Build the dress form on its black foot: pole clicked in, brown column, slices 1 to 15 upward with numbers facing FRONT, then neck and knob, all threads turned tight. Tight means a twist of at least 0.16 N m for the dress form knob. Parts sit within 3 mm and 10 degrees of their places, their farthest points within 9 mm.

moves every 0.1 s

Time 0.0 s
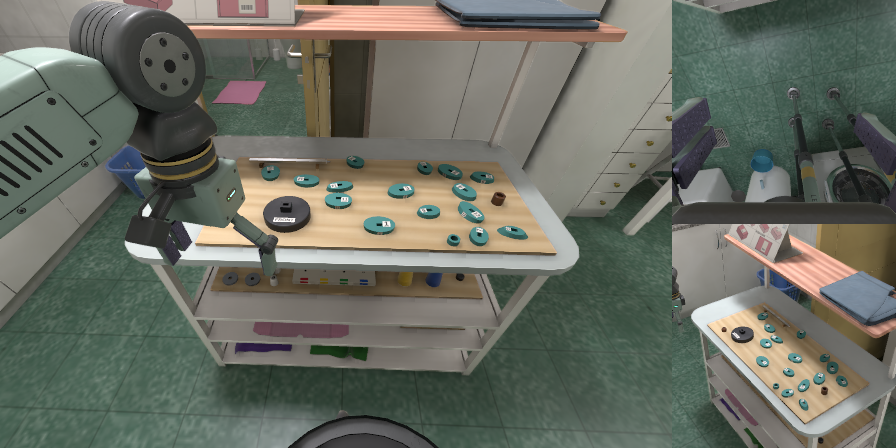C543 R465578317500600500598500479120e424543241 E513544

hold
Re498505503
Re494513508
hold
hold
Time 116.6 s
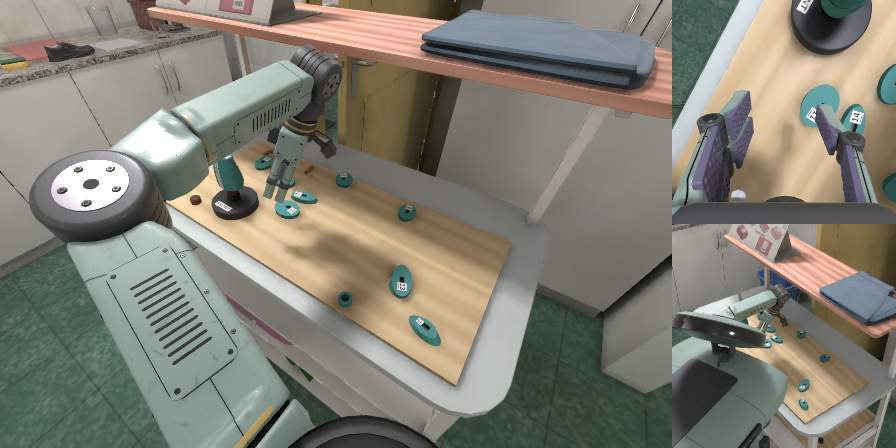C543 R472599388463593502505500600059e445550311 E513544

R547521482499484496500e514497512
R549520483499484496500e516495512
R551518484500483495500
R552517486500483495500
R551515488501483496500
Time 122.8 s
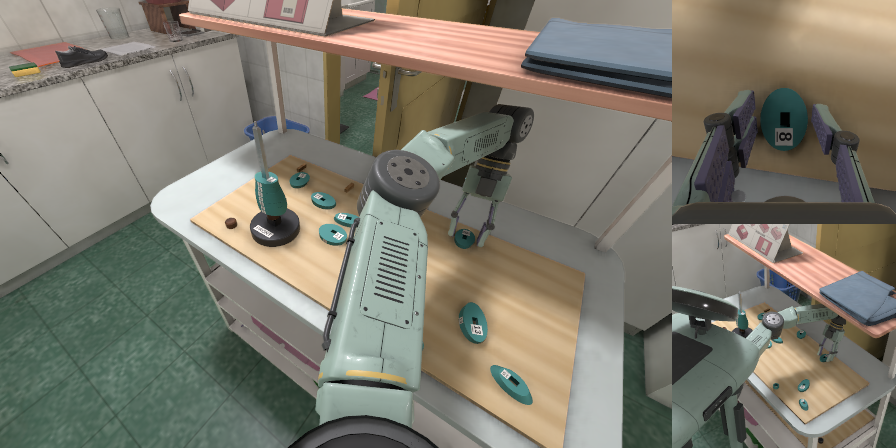C543 R578624378482591463410500544052e523566338 E513544

R500500500500500500488
hold
hold
hold
hold
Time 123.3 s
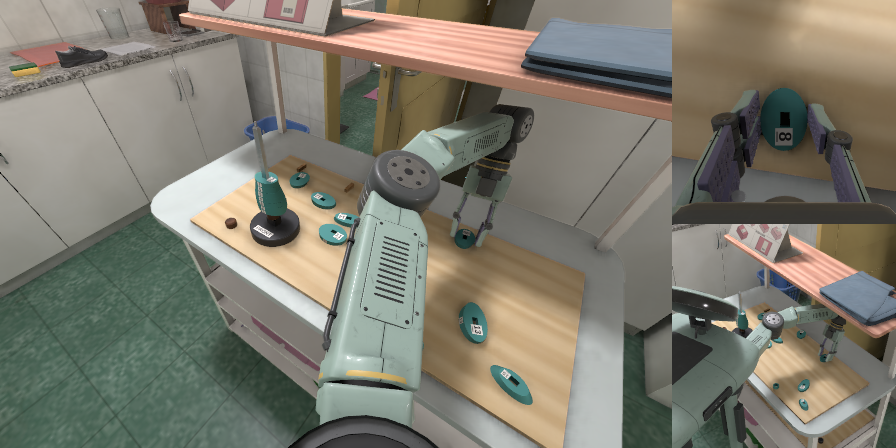C543 R578624378482591463410500544044e523566338 E513544

hold
R500500500500500500494
hold
hold
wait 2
R500492500
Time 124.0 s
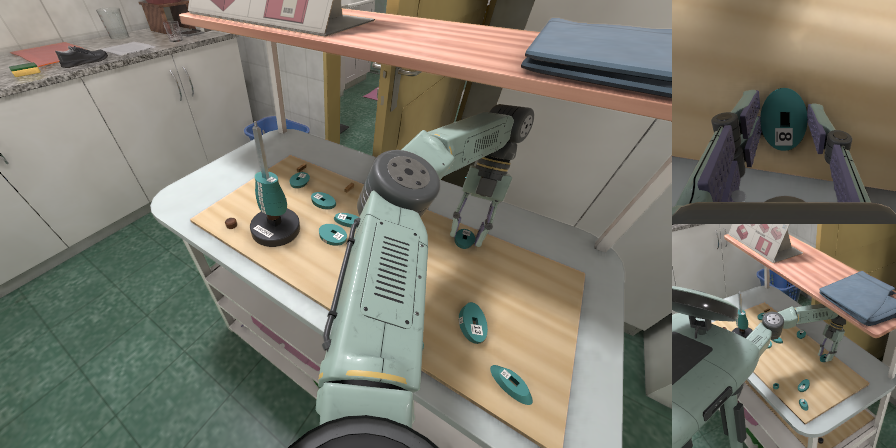C543 R578624378482591463410500544044e523566338 E513544

R498484498500502500500
R492479490500507501500
R483482480501513502500e475472498
R473491471502517501500e459467497
R465499465503518500500
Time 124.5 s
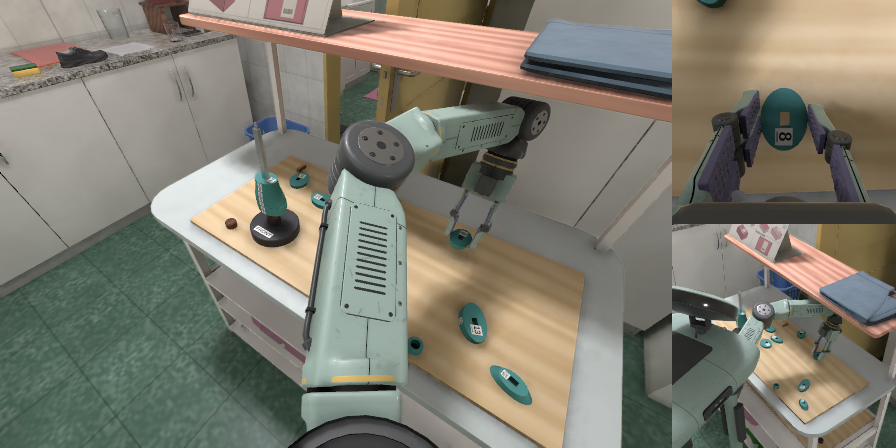C543 R569617368474592471421497561044e512555338 E513544

R461502465503519499500
R459499468502519499500e446487491
R458494474502518498500
R459489481502518498500
R458483486501519499500
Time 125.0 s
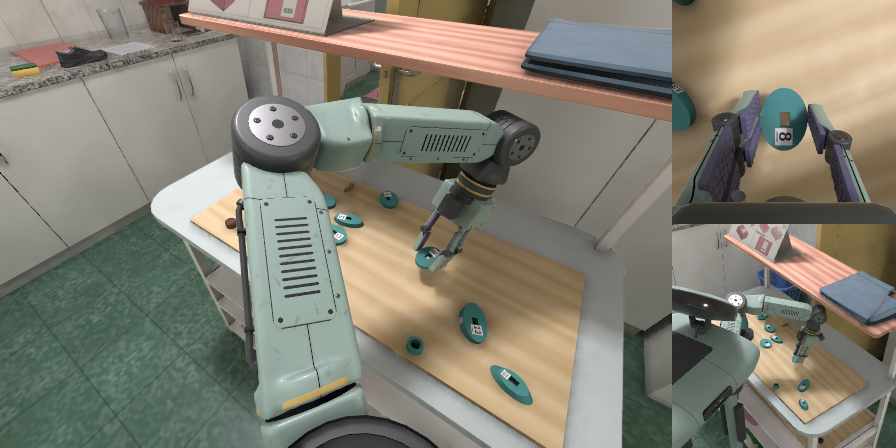C543 R547614353469594487447494585044e484545331 E513544

R457479492500519499500
R456475498500519499500
R455470504500519499500
R458468509499518499500
R459466514499517500500
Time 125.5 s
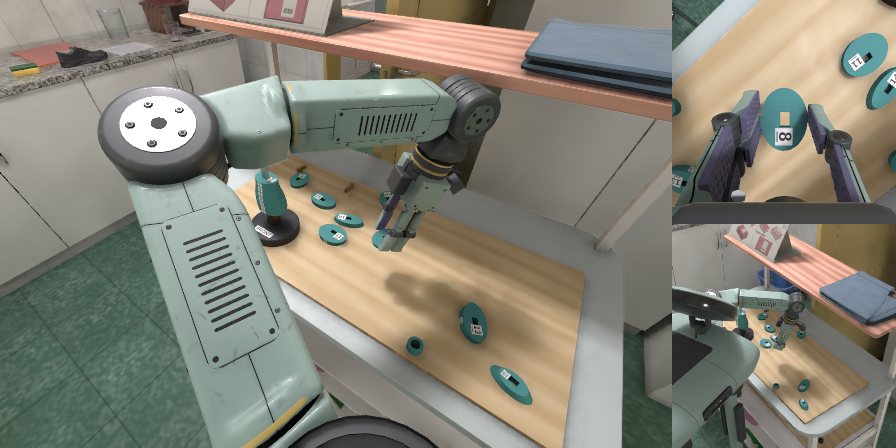C543 R524598355469595498480495598044e462538318 E513544

R460465518499516501500
R462465520499516501500
R463465523499515501500
R464466525500514502500
R465466526500514502500
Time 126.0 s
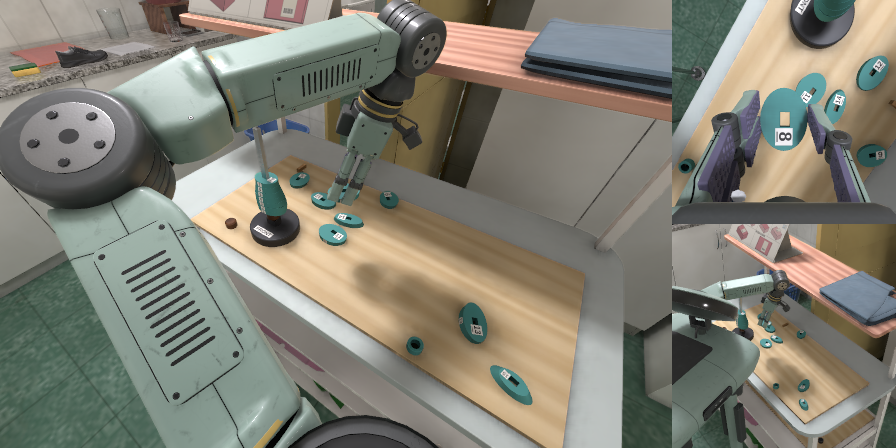C543 R503579366469595506508497600044e452535308 E513544

R466467527499514502500
R466467529499513502500
R467468530500513503500
R466469530500514503500
R466470531500514503500
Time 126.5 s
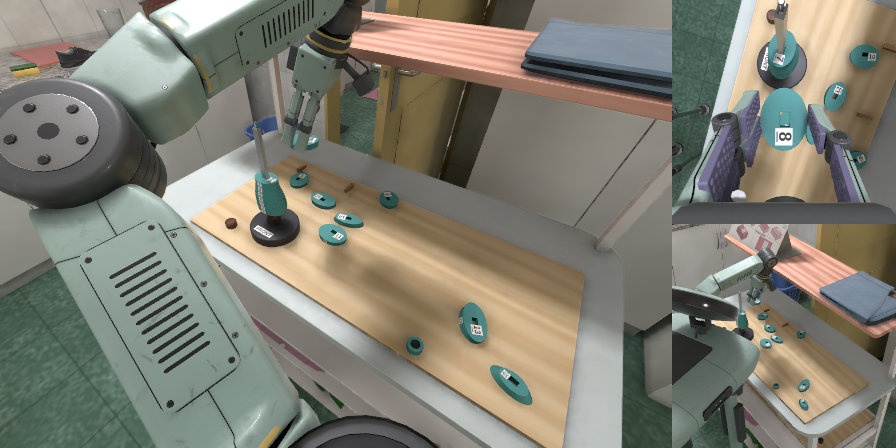C543 R484561382468594512533499595044e452533306 E513544

R464471531501515504500
R465474530502516505500
R471482522502515504500
R478490514502512503500
R486496507502508502500
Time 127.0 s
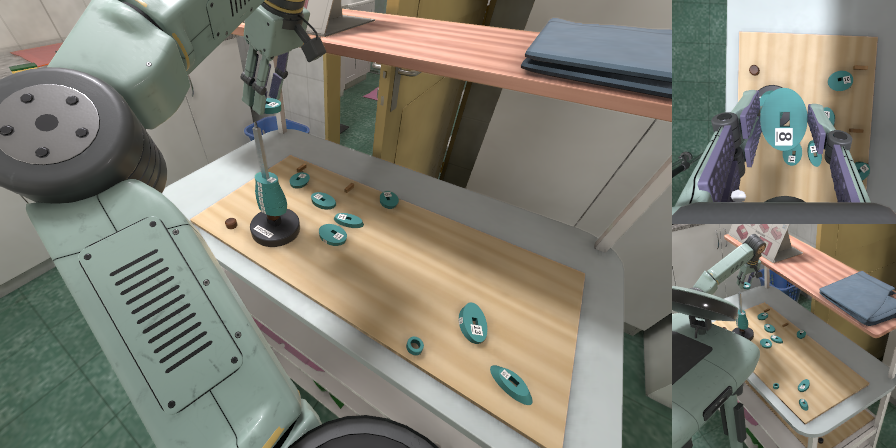C543 R468551393466592522555500583044e453531305 E513544

R494499503501504501500
R499501501
hold
hold
hold
R497500493
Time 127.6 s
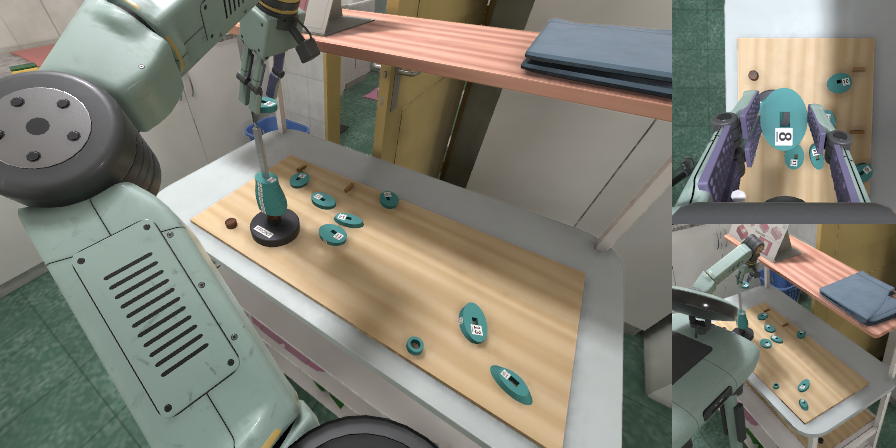C543 R467551394466591523557500582044e452531305 E513544

R493501486
R491503482
R492506484
R495509490
R498510497
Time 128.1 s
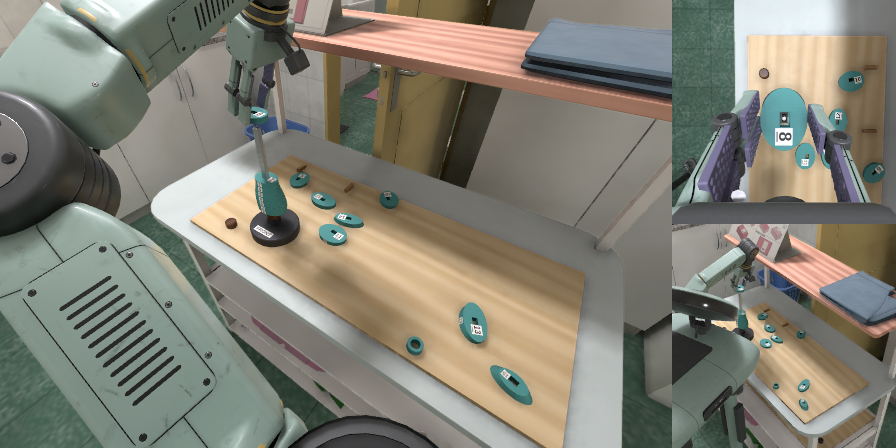C543 R464554386466591523557500582044e445532298 E513544

R500510500
R500511500
R500511500
R500512500
R500521500
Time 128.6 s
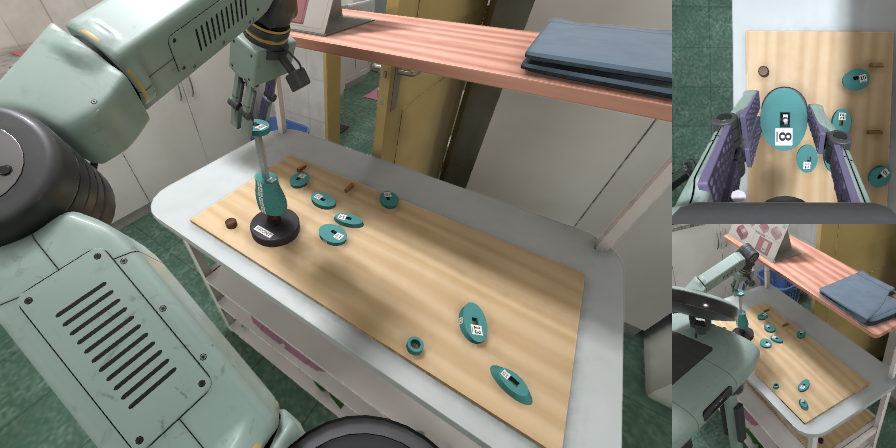C543 R464560386466591523557500582044e443534298 E513544

R500530500
R500539500
R500542500
R500539500
R500531500
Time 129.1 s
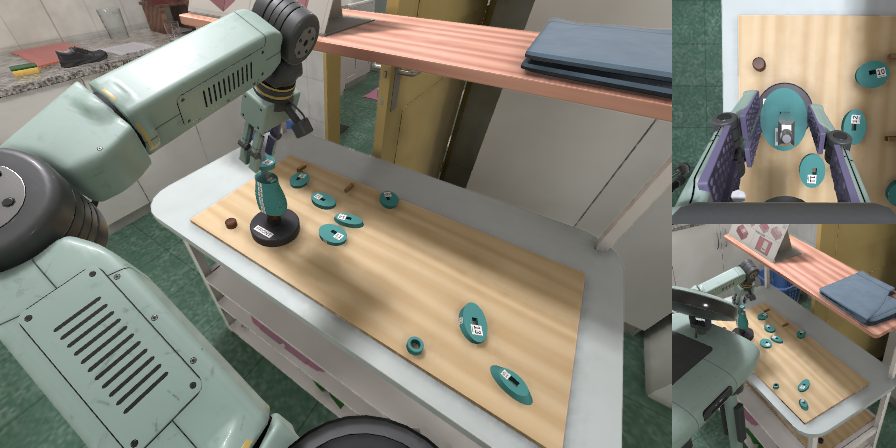C543 R464580386466591523557500582044e438543297 E513544

R500521500
R500512500
R500505500
hold
R500501500
hold
R500501500500499500515
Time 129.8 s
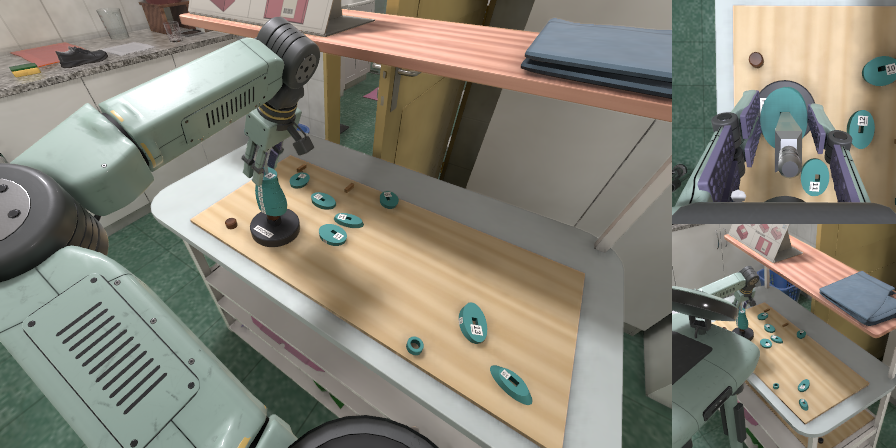C543 R464586386466591523557500582044e436545297 E513544

hold
hold
hold
hold
hold
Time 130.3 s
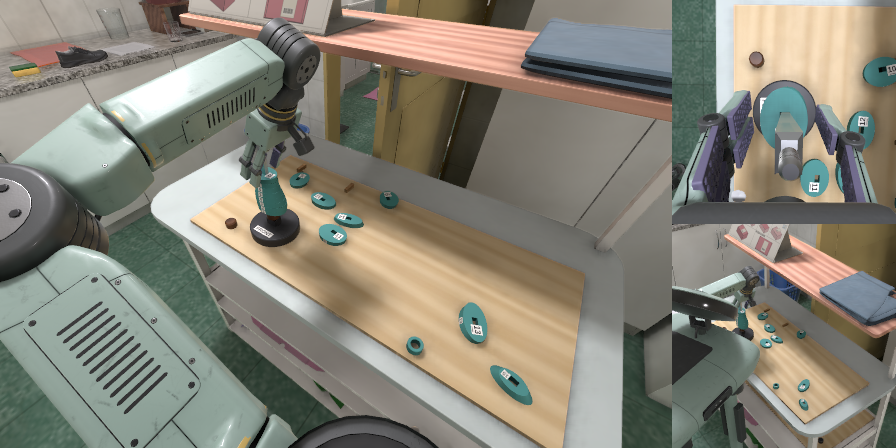C543 R464586386466591523556500583059e437545297 E513544

R501499499
R504494497
R509490494e502497501
R519488490500495500500e506495505
R528492487500490499521
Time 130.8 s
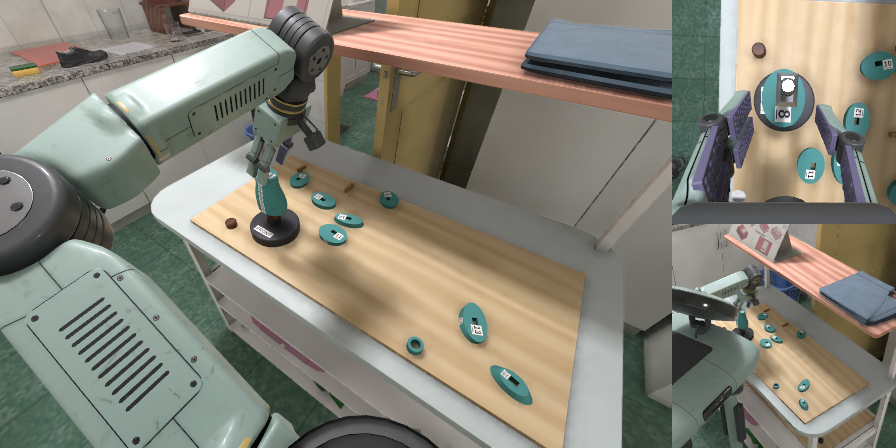C543 R470582383465591522552500585059e438544298 E513544

R534508488500488499500
R538525491500488499500
R538536496499488498500
R535538501500489498500
R535539507500489498500
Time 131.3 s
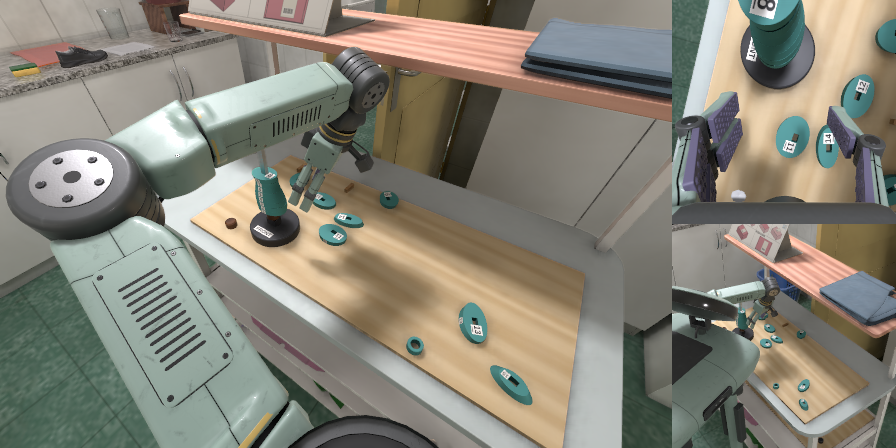C543 R490597381464592514532499595080e445546309 E513544

R536538512500488498500
R538534517500487498500
R539529522500486498500
R539521526500486498500
R541516530500486498500e550505528
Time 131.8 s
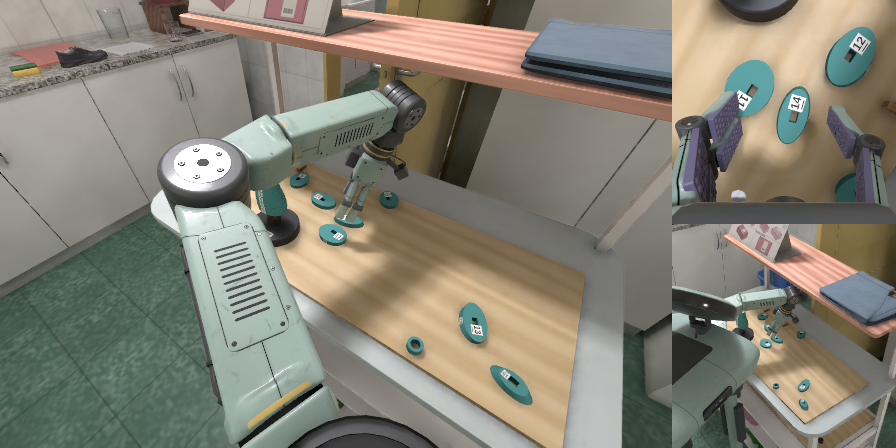C543 R510613392464593503506499600080e464555327 E513544

R541509532500487499500e555503525
R540503534501489499500e557507522
R540501534501490499500
R538499532500492500500
R532501525500495501500
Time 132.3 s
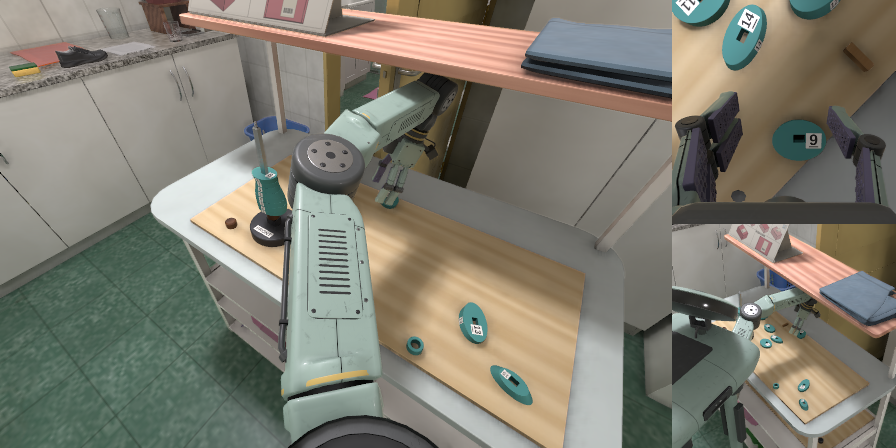C543 R532615410465594494486501599080e498560338 E513544

R524504519
R512505512501500500500
R504504506
hold
hold
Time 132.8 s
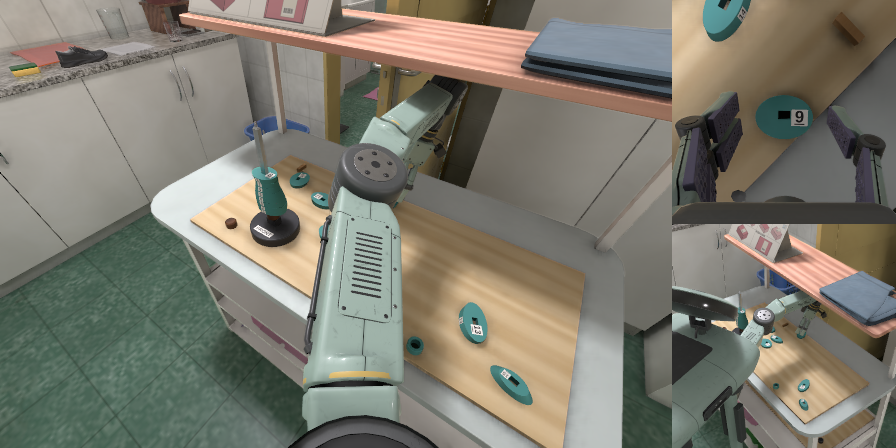C543 R537617414465593495485500599080e512564340 E513544

hold
R500506500500501500500
R500512500
R500516500
R500516501500500500493
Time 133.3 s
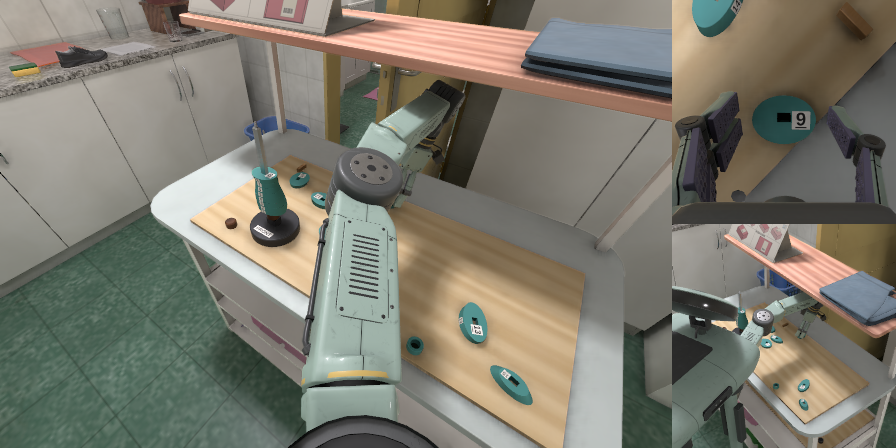C543 R537622414464593495486500599080e511565340 E513544

R500512501
R500507500
R500503500
R500501500
R500500500500501500488
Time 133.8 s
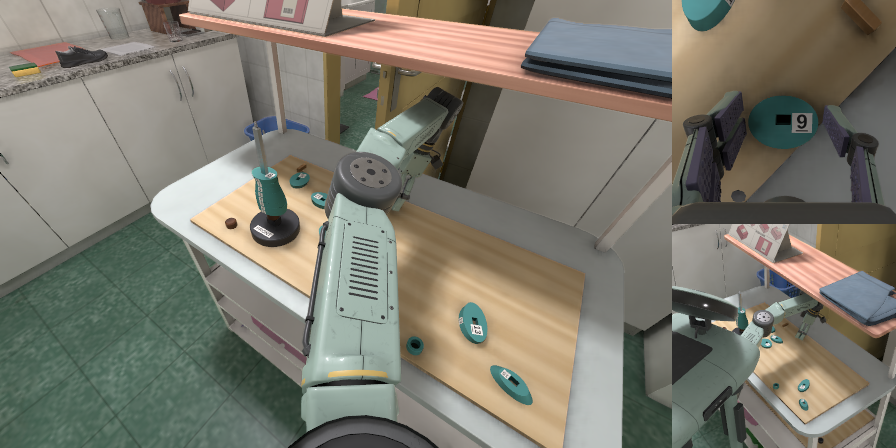C543 R537625414464593495486500599072e511567340 E513544

hold
R500499500500500500500
R500500500500500500493
hold
hold
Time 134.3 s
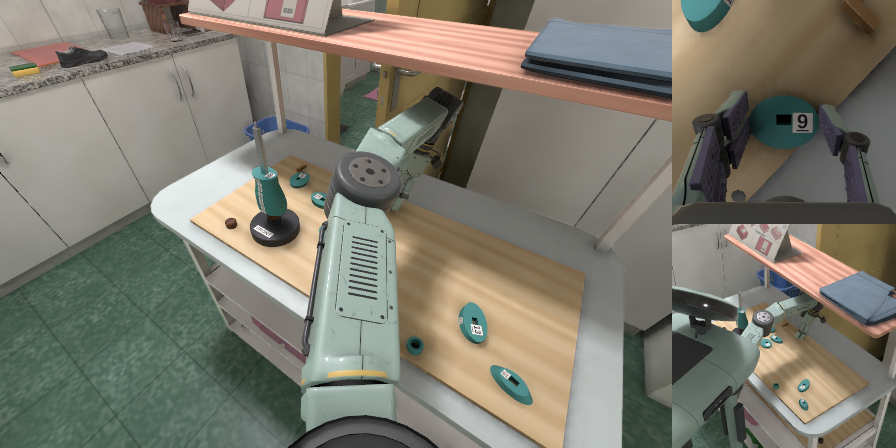C543 R536625414464593495487500599064e511567340 E513544

R500493500
R500487500
R501486499500503502500
R500489498500508504500
R500490495500513506500
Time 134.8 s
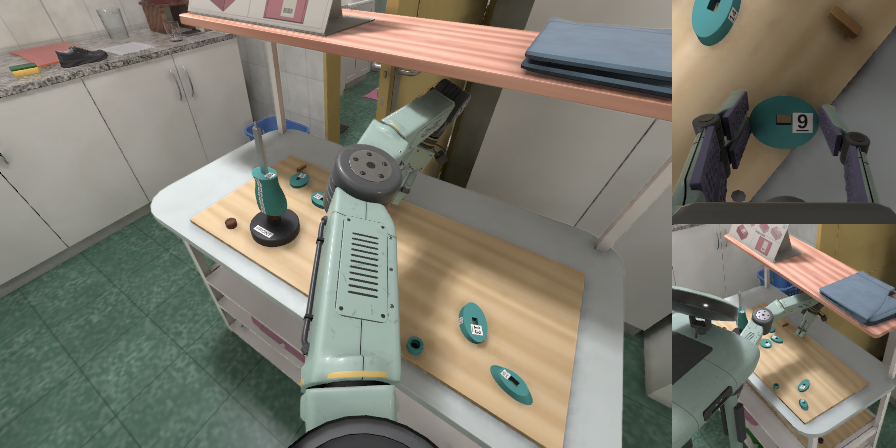C543 R536619413460592499495499600064e510564340 E513544

R499490492500515507500
R498490490500516508500
R498489489501517508500
R498489487502517507500
R498489486502517507500
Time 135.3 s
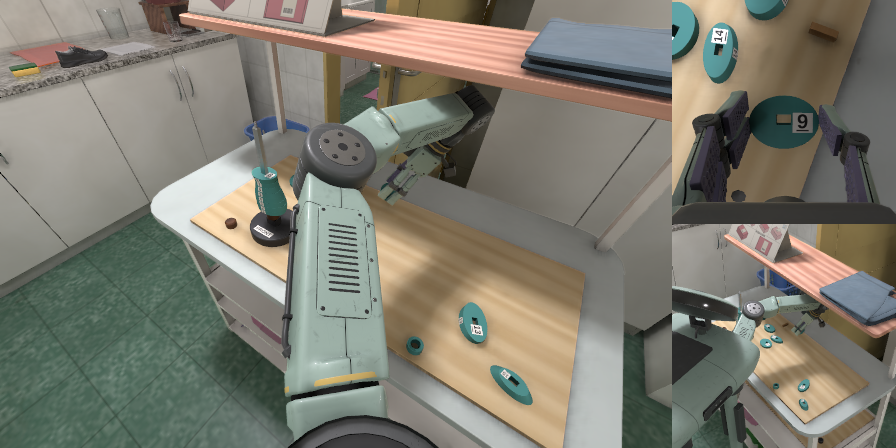C543 R536613407450585516527498596064e501556338 E513544

R499488485502517506500
R499487484502517506500
R498486483503518505500
R498485483503518504500
R498484482502518503500
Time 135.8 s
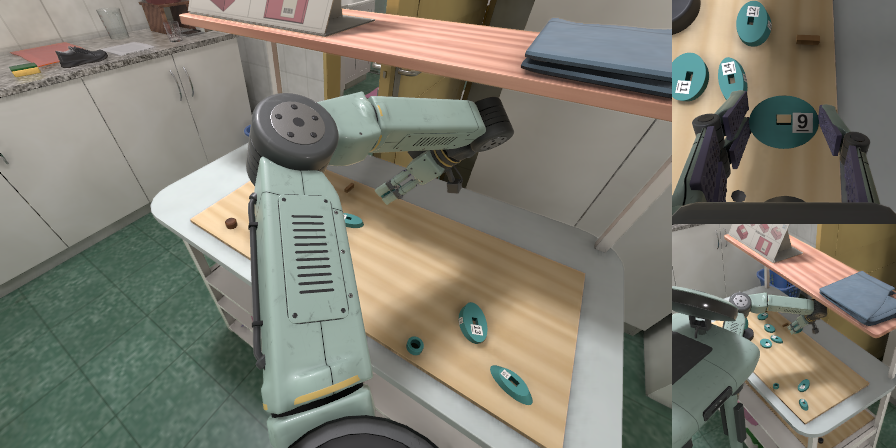C543 R535606398451578538558497581064e488545332 E513544

R499484481502518502500e472489488
R499482481502518501500e469498490
R499481480501519501500e467503490
R499479480500519500500e468505489
R500477480499518500500e470500486
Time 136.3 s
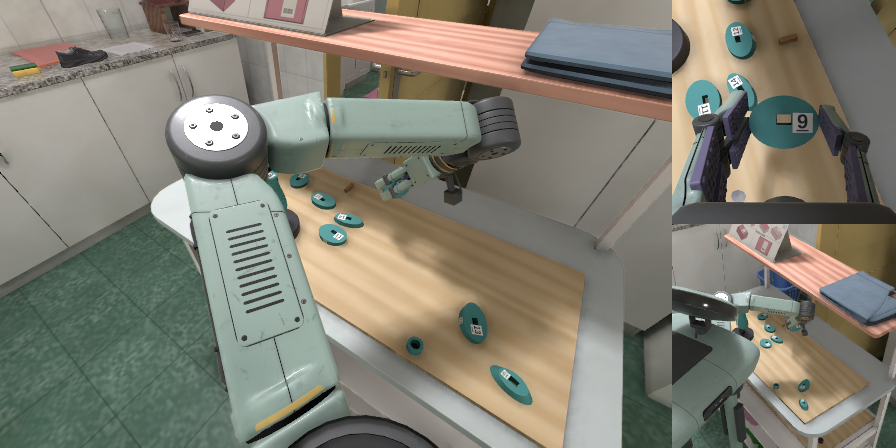C543 R535595387467576555583496555064e471543326 E513544

R501476480498518499500e471500485
R501476479497519498500e472509488
R501475480496519498500e474511489
R502475481495517498500
R503476482494516499500
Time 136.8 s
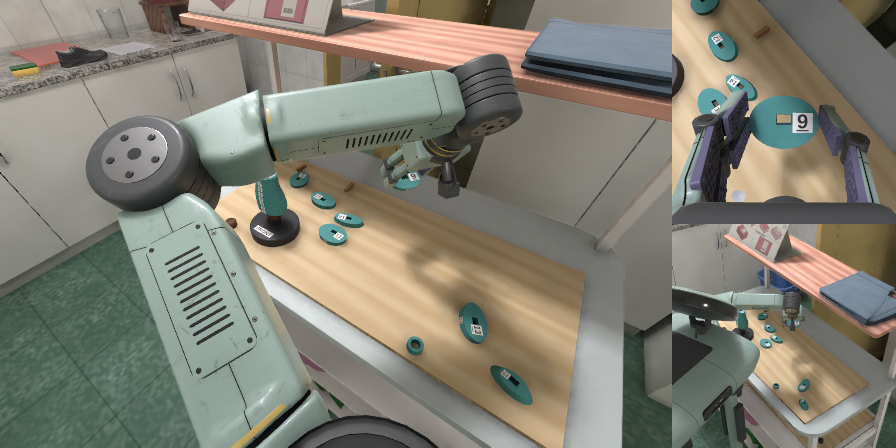C543 R536581376489581558597496524064e457545318 E513544

R503479485494514499500
R502486490496510499500
R501492494497505500500
R501497497498502500500
hold
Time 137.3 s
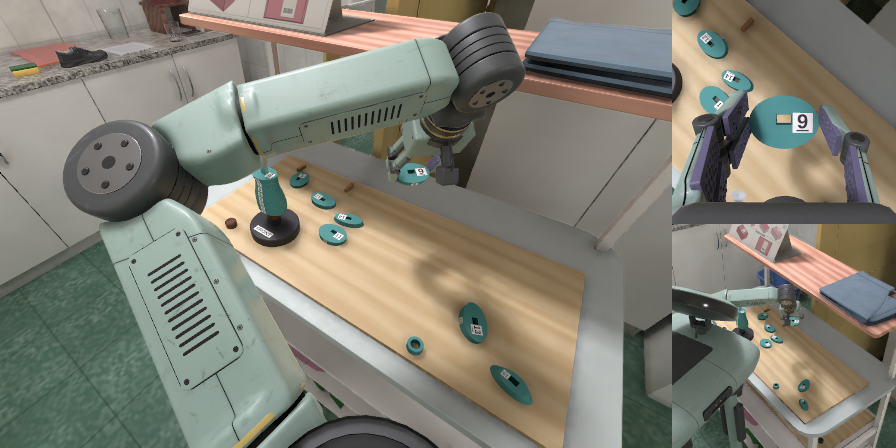C543 R537576372497584554599496511064e454545316 E513544

R500500500
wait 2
B501502500
B503507500
B505513500
B507519500
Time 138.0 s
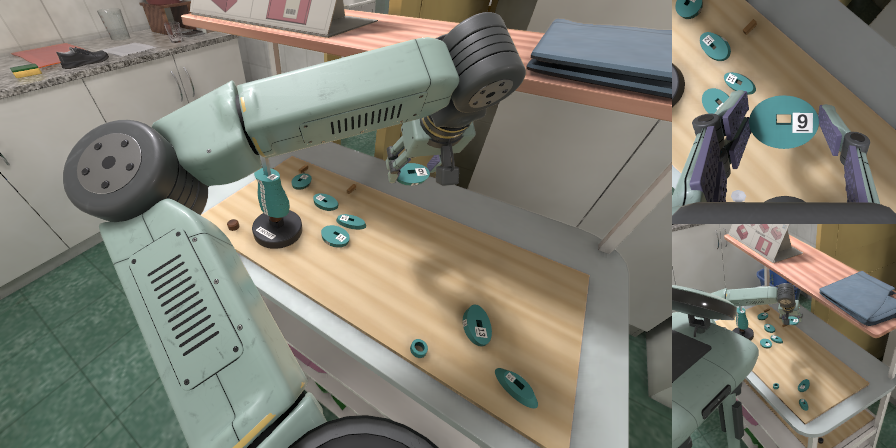C543 R537576372497584554599496512064e453545316 E513544

B510524500
B512528500
B513532501
B514534501
B515537500
